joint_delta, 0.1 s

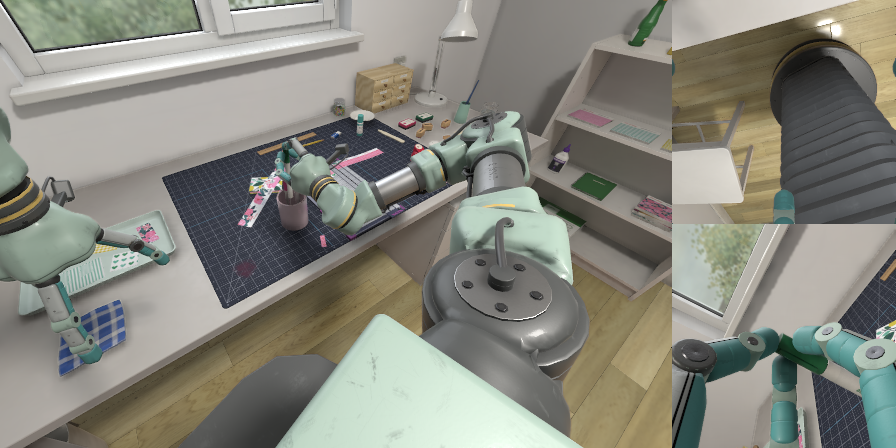R joints 76 79 -108 125 -9 -85 -39, 540 -462 253, 96 -29 5, 4 -1 -100, 12, tips 0 -12 146, 13 8 146, -12 7 146. L joints 99 9 -83 94 -122 121 -45, 453 -29 268, 0 0 -100, 0 -100 0, 142, tips 0 82 147, 71 -41 147, -71 -41 147. Torso joints 335. Camera 77 -66 612, 44 -55 -71, -78 -62 0

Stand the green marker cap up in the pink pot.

R441454471453474423591488t500504498i492497496m508497496 L501500500500500501500500
